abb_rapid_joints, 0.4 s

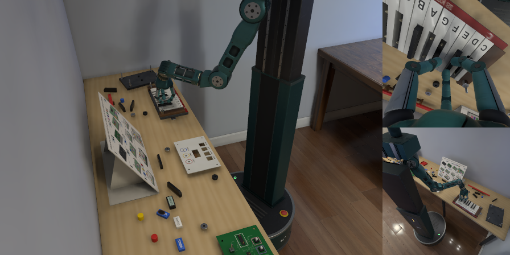R joints 59 17 82 -38 -71 -123, 249 -430 60, -5 -11 -99, 37 92 -12, 23, tips 0 -20 153, 17 10 153, -17 10 152. Torso joints 756. Base. Camera 1091 861 954, -50 -64 -58, -77 64 -3
MoveAbsJ [58.7,16.9,82.1,-38.3,-71.0,-123.2], vmax, fine, tool0;
g_MoveTo 22.7;
Set_thumb [0.0,-19.5,152.7];
Set_index [17.1,9.9,152.5];
Set_middle [-17.0,9.8,152.4];
Set_torso [756.1];
Set_base [0.0,0.0,0.0];

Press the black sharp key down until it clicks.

MoveAbsJ [58.5,17.0,79.6,-38.9,-69.5,-121.6], vmax, fine, tool0;
g_MoveTo 22.6;
Set_thumb [0.0,-19.4,152.7];
Set_index [17.8,10.3,152.5];
Set_middle [-16.7,9.9,152.4];
